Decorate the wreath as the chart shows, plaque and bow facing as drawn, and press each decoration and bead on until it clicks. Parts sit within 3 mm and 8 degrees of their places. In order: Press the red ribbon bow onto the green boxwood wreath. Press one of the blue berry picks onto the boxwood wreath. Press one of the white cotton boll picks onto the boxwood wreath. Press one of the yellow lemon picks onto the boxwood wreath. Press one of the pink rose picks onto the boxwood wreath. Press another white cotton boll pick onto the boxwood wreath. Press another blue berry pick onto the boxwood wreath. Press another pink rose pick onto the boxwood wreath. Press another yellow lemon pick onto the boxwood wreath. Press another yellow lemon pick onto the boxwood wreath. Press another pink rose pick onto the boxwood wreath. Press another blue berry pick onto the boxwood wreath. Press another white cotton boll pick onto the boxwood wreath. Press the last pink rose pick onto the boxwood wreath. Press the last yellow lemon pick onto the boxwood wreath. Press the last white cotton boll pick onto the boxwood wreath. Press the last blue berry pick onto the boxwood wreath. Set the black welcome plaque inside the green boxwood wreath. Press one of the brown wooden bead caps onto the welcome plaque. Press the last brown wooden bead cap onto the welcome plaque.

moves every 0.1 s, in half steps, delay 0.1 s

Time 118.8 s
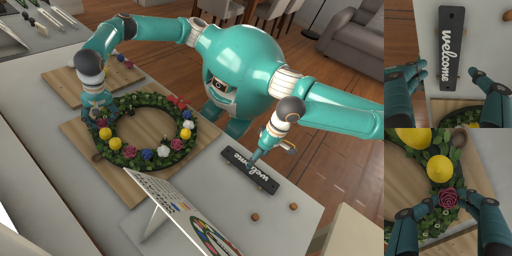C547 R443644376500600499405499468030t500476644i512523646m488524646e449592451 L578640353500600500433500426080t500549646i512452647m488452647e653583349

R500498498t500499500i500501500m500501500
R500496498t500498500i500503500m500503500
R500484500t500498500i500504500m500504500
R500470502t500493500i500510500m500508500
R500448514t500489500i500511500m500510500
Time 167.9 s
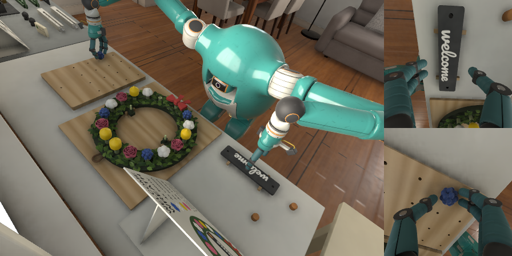C547 R407650493500600500520500598037t500473645i512527647m488526647e462578543 L578640352500600500433500426080t500549646i512452647m488452647e653582349

Rt500505500i500495500m500495500
Rt500502499i500498499m500499499
Rt500505499i500496499m500497499
Rt500508497i500494498m500494498
Ri500493498
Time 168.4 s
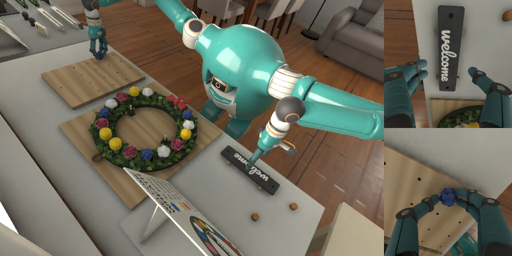C547 R407650493500600500521500598033t500475645i512525647m488525646e462578543 L578640352500600500433500426080t500549646i512452647m488452647e653582349

R500498500t500506499i500494499m500495499
R500486500t500505499
R500470500e501504504
R504444497t500506498e503504506
R511422491
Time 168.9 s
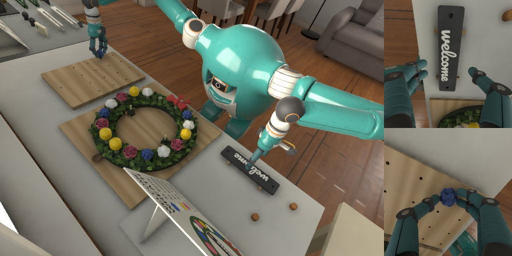C547 R407645493500600500521500598031t500475645i512524647m488524646e463579544 L578640352500600500433500426080t500549646i512452647m488452647e653582349

R529414477
R547420461500500498500t500507498i500494498m500495499
R563436447t500508498m500494499
R574456439t500509498i500493498
R581472433
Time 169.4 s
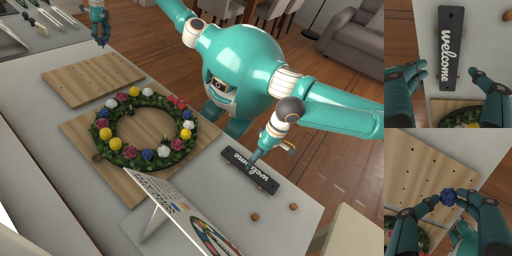C547 R419625483500600500521500598031t500476645i512524647m488524646e463577543 L578640352500600500433500426080t500549646i512452647m488452647e653582349

R583482432m500494498
R585490430500498498500m500493498
R585496430
R583500430500500498500
R583500430
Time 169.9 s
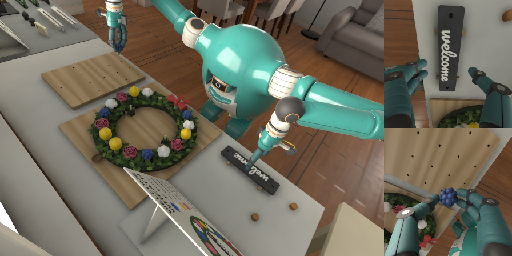C547 R442621464499600500520500598031t500476646i512524647m488523646e456579535 L578640352500600500433500426080t500549646i512452647m488452647e653582349

R585500430t500507498i500494499m500495499
R583500432t500506498i500495499e457508422
R583500430500500498500t500507498i500494499e460500414
R585500430t500506498m500495499
R585502430i500495498m500496499
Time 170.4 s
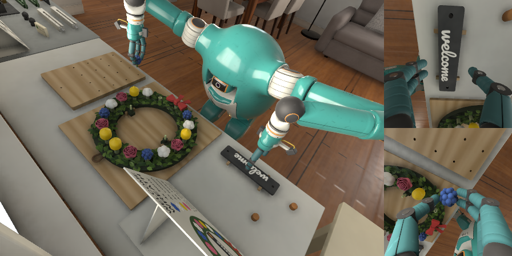C547 R465621445500600500520500598031t500476645i512524647m488524647e444580512 L578640352500600500433500426080t500549646i512452647m488452647e653582349

R583502432
R577504435
R570510442
R547514460500500500500
R525516479
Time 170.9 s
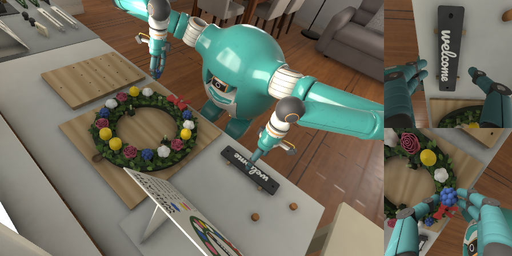C547 R487623428500600500520500598031t500476645i512524646m488524647e441581484 L578640352500600500433500426080t500549646i512452647m488452647e653582349

R509512493
hold
hold
hold
hold
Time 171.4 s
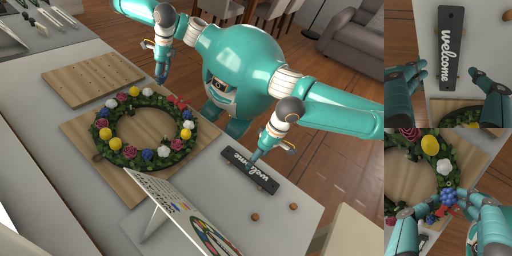C547 R488625426500600500520500598031t500476645i512524646m488524647e441581482 L578640352500600500433500426080t500549646i512452647m488452647e653582349

R500514500
R500530500e498508504
R500546500e495514505
R500554500500498500500
R500550500
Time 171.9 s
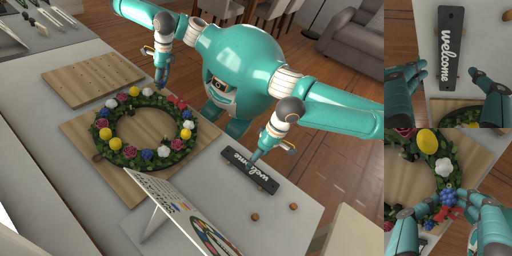C547 R488634426500600500519500598031t500476645i512524646m488524647e440585483 L578640352500600500433500426080t500549646i512452647m488452647e653582349

R500540500
R500534500
R500528500
R500516500
hold
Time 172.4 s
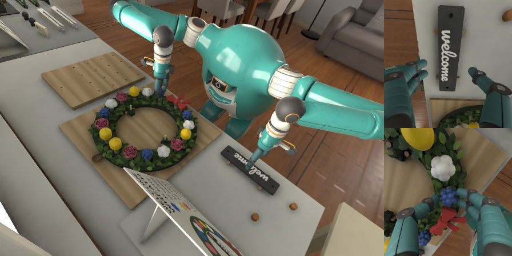C547 R489642426500600500519500598031t500476645i512524646m488524647e439589483 L578640352500600500433500426080t500549646i512452647m488452647e653582349

hold
hold
R500506500t500511496i500491498m500491497
R500510500t500518493i500485496m500485495
R498512500t500521492i500483495m500483495
R498514500
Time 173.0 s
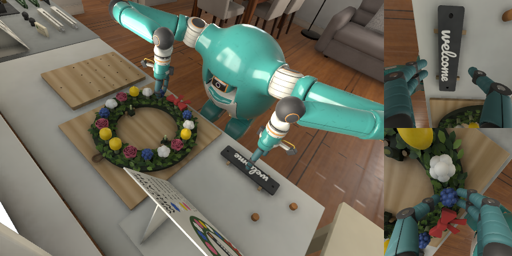C547 R489643426500600500519500598029t500477645i512524646m488523646e439590483 L578640352500600500433500426080t500549646i512452647m488452647e653582349

R498518500t500523491i500481494m500481494
R498522500t500525489i500478493m500479492
R498522500t500528487i500476491m500477491
Rm500477492
Ri500476492
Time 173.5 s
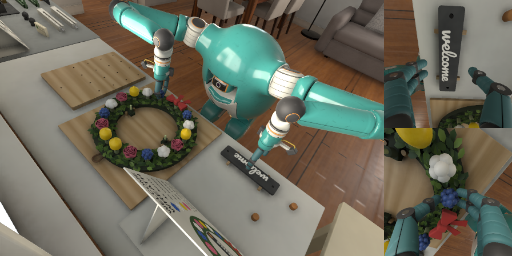C547 R489644426500600499519501598028t500479644i512524646m488523645e439590483 L578640352500600500433500426080t500549646i512452647m488452647e653582349

hold
R498518500t500521492i500482495m500482495 L498502500t500495500i500503500m500503500
R498508500t500507498i500494499m500494499 L498516498500498500500t500494500i500504500m500504500
R498498500t500499500i500501500m500501500 L498532498
R498496500t500498500i500502500m500502500 L498544498i500504500m500504500
R498494500t500497500i500502500m500502500 L498550500t500496500i500504500m500504500
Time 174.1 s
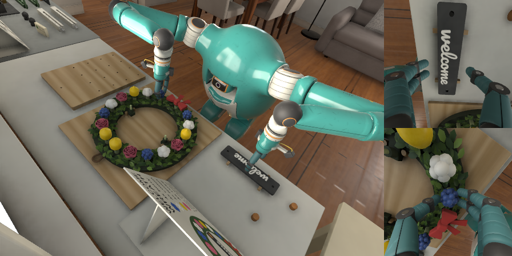C547 R489644426500600500519500598032t500476644i512526646m488526646e439590482 L578646352500600500433500425070t500543646i512456647m488456647e652582349

R498486500t500496500i500503500m500503500 L500546500t500496500i500504500m500504500
R500476500t500487501i500511500m500512500 L500536500t500496500i500505500m500505500
R500458500t500487501m500513500 L500524500t500495500i500505500m500505500
R500446502t500490501m500509500e505468505 L500512500t500495500i500505500m500505500
R502454502 Lt500495500i500505500m500505500
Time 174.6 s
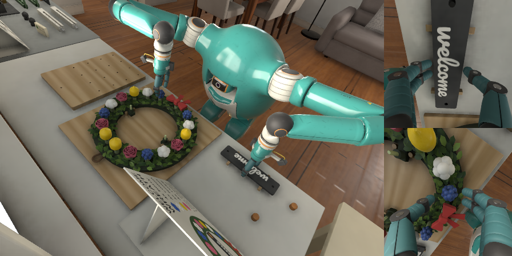C547 R488635426500600500519500598057t500463645i512537646m488538646e440585483 L577655352500600500433500426057t500537646i512463647m488463647e651583347

R502470500t500498500 Lt500495500i500505500m500505500
R500486498 L500500500t500499500i500506500m500506500
Rt500499500 Lt500494499i500505499m500505499
Lt500481495i500513497m500513497
Lt500469489i500521494m500521494
R500498500 L500498500t500467488i500524493m500524493
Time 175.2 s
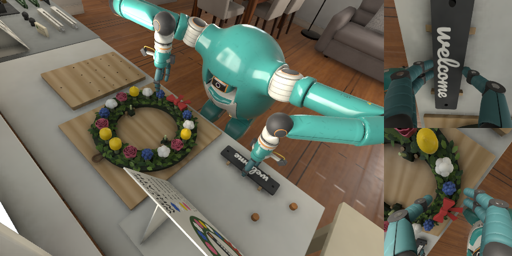C547 R489631426500600500519500598060t500461645i512538646m488538646e440583483 L578655352500600500433500425051t500534645i512466647m488466647e651583348

R498488502 L500488500t500467488i500525493m500525493
R495476505 L500472500
R480460518 L496448501
R462448534 L489426505
R444452549 L470418514
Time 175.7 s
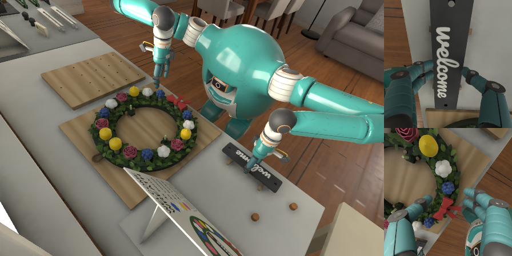C547 R485624429500600500519500598060t500461645i512538646m488538646e441581490 L577647352500600500433500425049t500533645i512466647m488466647e652582348

R430464560 L449422524
R424476563500500498500 L427442533500500498500
R421482565 L412462540e394458459
R421486567 L408480545
R421488567 L406490547
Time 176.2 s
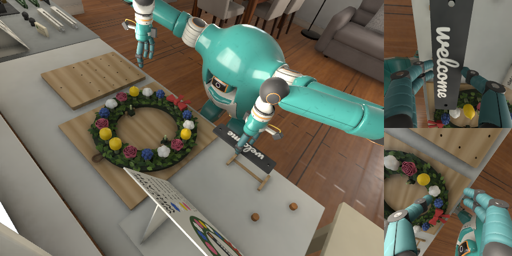C547 R465616446501600500519500598060t500461645i512538646m488538646e446580517 L559630361500600500433500426049t500533645i512466647m488466647e628573338

R428490562500500502500 L406498547500498500500
R437490555 L404500547
R455492539 L404502547e387480502
R473496523 L406500545500500502500e389480515
R487500510 L406500545e395484521
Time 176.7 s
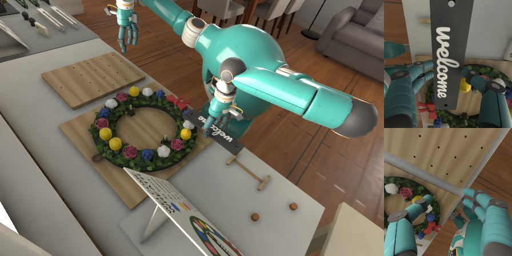C547 R449613460500600500519500598060t500461645i512538646m488538646e453579531 L533630374501600500434501425049t500533645i512466647m488466647e594567338

L406500547
L412502544
L423502537
L446504526
L468506514
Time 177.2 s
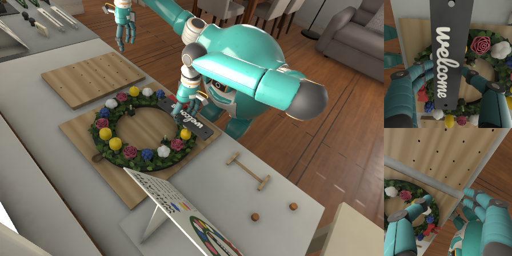C547 R448613460500600500519500598060t500461645i512538646m488538646e453579531 L509630386501600500434501425049t500533645i512466647m488466647e571566345

L485504506
hold
hold
hold
hold
L490500501
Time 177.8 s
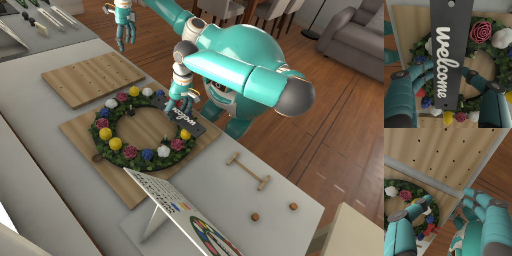C547 R448613460500600500519500598060t500461645i512538646m488538646e453579531 L507631387500600500434500425049t500533645i512466647m488466647e569567346

L476500501
L453500502
L431500504
R500500500 L415506506
L408516507500500502500
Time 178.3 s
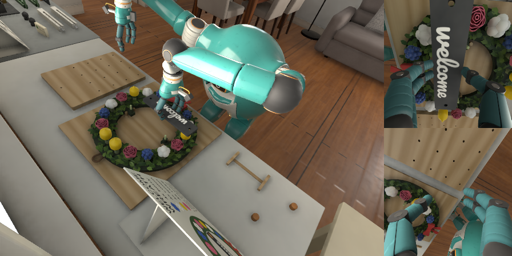C547 R448613460500600500519500598060t500461645i512538646m488538646e453579531 L494631388501600500434500425049t500533645i512466647m488466647e557569352

L425532505e443520539
L447546504
L471542503500502502500
L490530501
L498514500
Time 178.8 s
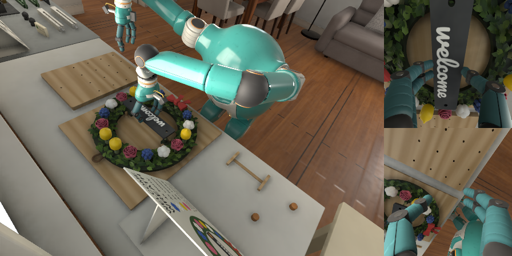C547 R448613460500600500519500598060t500461645i512538646m488538646e453579531 L479640389500600500433500425049t500533645i512466647m488466647e547576358

hold
hold
hold
L500504500
L500508500
L500512500
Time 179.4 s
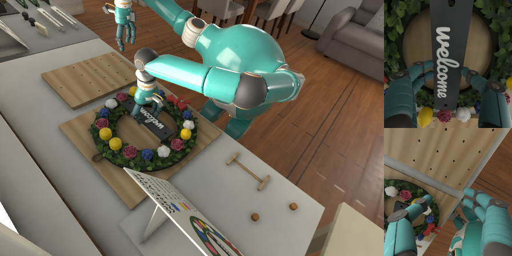C547 R448613460500600500519500598060t500461645i512538646m488538646e453579531 L479642389500600500433500425049t500533645i512466647m488466647e547576358

L500512500
L500510500
L500510500
L500512500
L500512500
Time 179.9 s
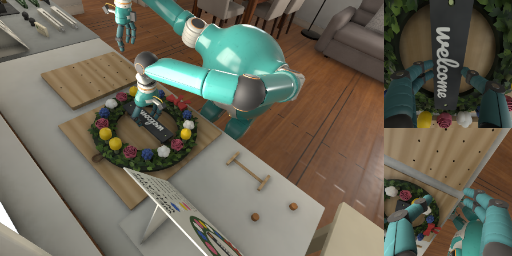C547 R448613460500600500519500598060t500461645i512538646m488538646e453579531 L479645389500600500433500425049t500533645i512466647m488466647e547577357

L500510500
L500510500
hold
hold
hold
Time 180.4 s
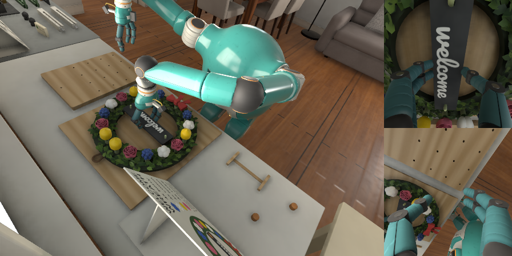C547 R448613460500600500519500598060t500461645i512538646m488538646e453579531 L479647389500600500433500425050t500533645i512466647m488466647e547579357

Lt500483496i500513497m500513497
L500498500t500501500i500501500m500501500
L500496500t500501500i500499500m500499500
L500494500t500502500i500498500m500498500
L498488500t500503500i500496500m500497500
L500478500t500508500i500492500m500492500
L500462500t500510500i500491500m500491500
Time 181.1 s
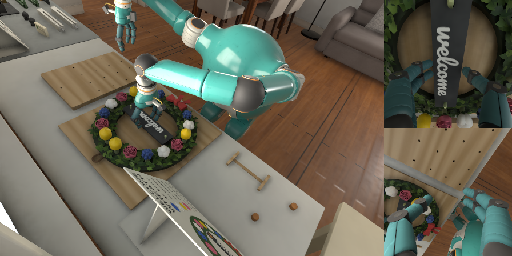C547 R448613460500600500519500598060t500461645i512538646m488538646e453579531 L479644389500600500433500425060t500539645i512461647m488462647e547577357

L500452500i500494500m500493500
L500458500
L500474500m500499500
L500488500
L500496500
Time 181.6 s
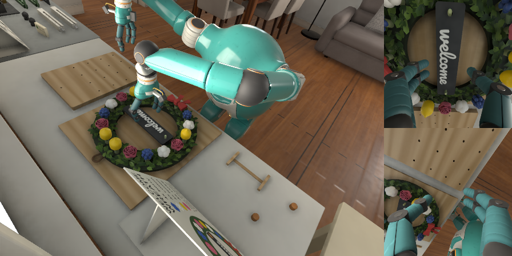C547 R448613460500600500519500598060t500461645i512538646m488538646e453579531 L479635389500600500433500426073t500546645i512456647m488455647e548573358

hold
hold
L500488500t500495501i500504500m500504500
L504476497t500487501i500512500m500512500
L523466481t500488500
L545464461t500488500i500512500m500512500
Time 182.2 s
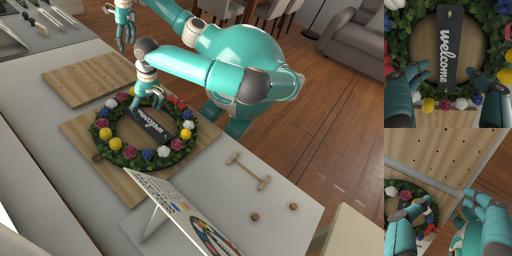C547 R448613460500600500519500598060t500461645i512538646m488538646e453579531 L480632388500600500433500426059t500538646i512462647m488462647e550571357

L565472446t500496499i500503499m500504499
L576486437t500486497i500511498m500511498
L581494433t500497500i500502500m500502500
L581498433t500487497i500510498m500510498e586496454
L581500433t500504501i500499501m500499501e590496461
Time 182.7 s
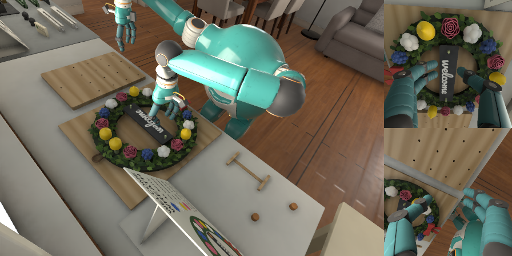C547 R448613460500600500519500598060t500461645i512538646m488538646e453579531 L499627372499600500433499426035t500525645i512473646m488473646e572569343

L581500433m500499501
L581500431
L581500431
L581500433
L581500433
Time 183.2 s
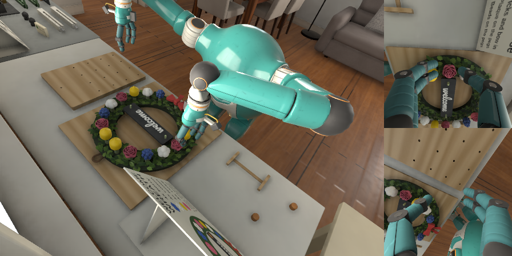C547 R448613460500600500519500598060t500461645i512538646m488538646e453579531 L522627353499600500433499425038t500528645i512473647m488473647e598571335

L581500433e587508497
L581500433500500498500e584508502
L579500433e580512506
L581500431
L581500431
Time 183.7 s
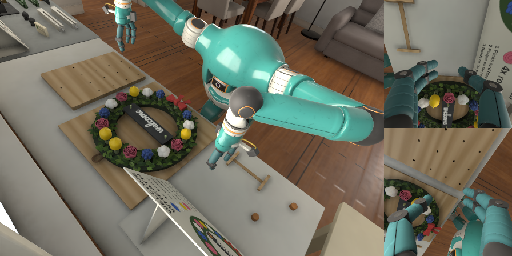C547 R448613460500600500519500598060t500461645i512538646m488538646e453579531 L544627334499600500433500426039t500529645i512473647m488473647e621575336

L581500433
L579502433
L579506433
L576520437
L572538442
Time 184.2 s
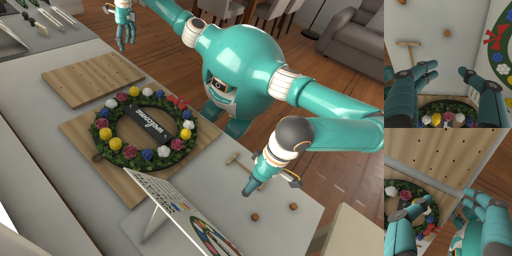C547 R448613460500600500519500598060t500461645i512538646m488538646e453579531 L566628316499600500433500426039t500529645i512473647m488473647e638579341

L554556454
L534566470
L518554486
L506536497
L500516500500500500500
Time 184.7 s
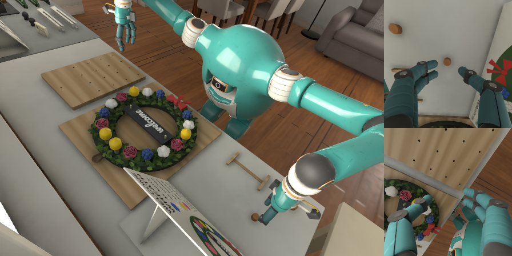C547 R448613460500600500519500598060t500461645i512538646m488538646e453579531 L577642307500600500433500425039t500529645i512473647m488473647e643582342

hold
L500500500
hold
hold
L496514503t500496500i500505500m500505500
L491528507
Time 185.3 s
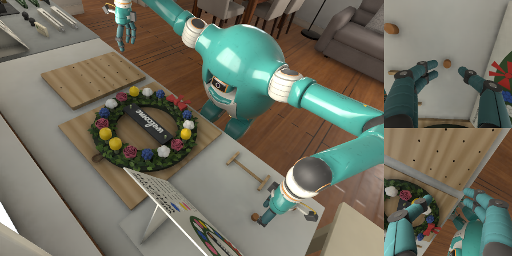C547 R448613460500600500519500598060t500461645i512538646m488538646e453579531 L577645307500600500433500425037t500528645i512473647m488474647e643582342

L491538509t500496500i500505500m500505500
L491544509t500496500i500505500m500505500
L495540505t500496500i500505500m500505500
L498530502t500496500i500505500m500505500
L500518500t500496500i500505500m500505500
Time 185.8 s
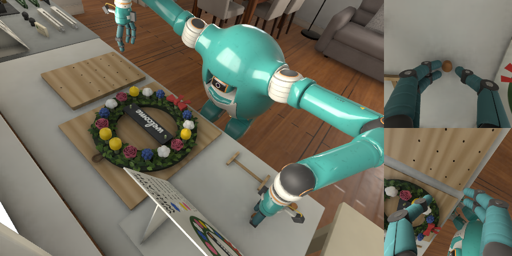C547 R448613460500600500519500598060t500461645i512538646m488538646e453579531 L575655308500600500433500425023t500521645i512481647m488482647e641584341

L500510500t500496500i500505500m500505500
Lt500496500i500505500m500505500
L500502500t500496501i500505500m500506500
Lt500501500i500501499m500501499
Lt500497498i500503498m500503498
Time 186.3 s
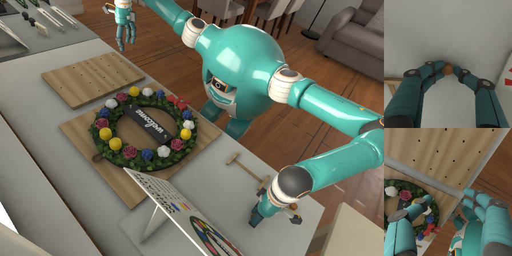C547 R448613460500600500519500598060t500461645i512538646m488538646e453579531 L575656308500600500433500425015t500518646i512486647m488487647e641584341

Lt500494497i500504498m500504498
Lm500503499
hold
hold
L500486500t500495499
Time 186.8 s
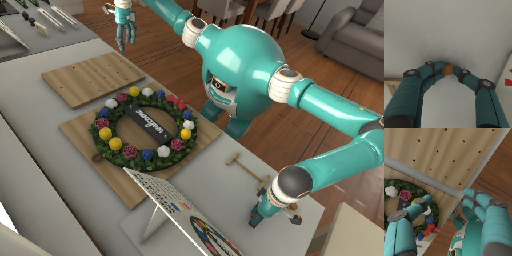C547 R448613460500600500519500598060t500461645i512538646m488538646e453579531 L575656308500600500433500425014t500517645i512486646m488487646e641584341

L500470500
L498444500
L494422503e498484504
L480410514e492480501
L464410528e477482493
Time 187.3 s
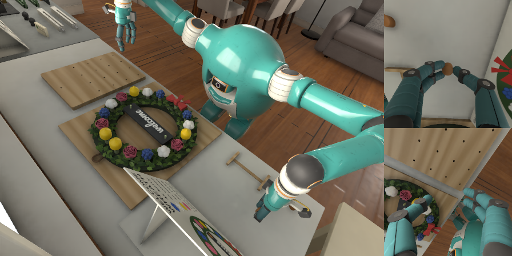C547 R448613460500600500519500598060t500461645i512538646m488538646e453579531 L573639310499600500433499425014t500517645i512486646m488487646e641581342

L446424542500500498500e463480487
L433444554
L422466563
L417484566
L417494566
